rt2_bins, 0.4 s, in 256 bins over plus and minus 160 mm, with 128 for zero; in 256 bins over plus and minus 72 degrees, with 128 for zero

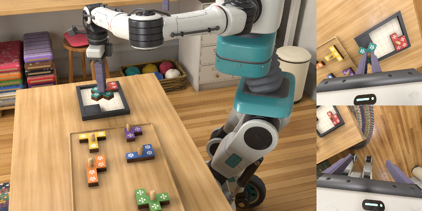R 358 -104 290, 0 0 -100, 0 -100 0, 128. L 479 301 102, -1 1 -100, 23 -97 -1, 13. Base. Camera -88 1368 767, 27 -80 -53, -95 -32 0

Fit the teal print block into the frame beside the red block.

0 128 128 128 128 128 128 0 180 72 128 128 128 185 255 128 128 128
